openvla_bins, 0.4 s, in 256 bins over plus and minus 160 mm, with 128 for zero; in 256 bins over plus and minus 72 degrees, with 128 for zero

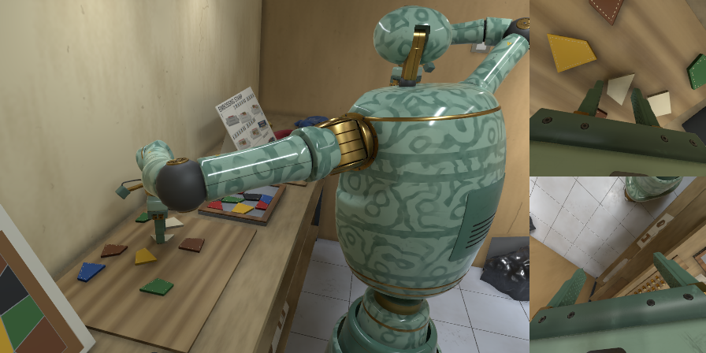R 464 -247 1301, -4 92 40, -77 22 -60, 110. L -273 148 1010, -4 92 40, -18 -40 90, 46. Base. Camera 585, 4 -92 -40

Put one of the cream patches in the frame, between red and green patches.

128 128 128 128 128 128 255 128 132 130 128 128 128 96 128 128 128
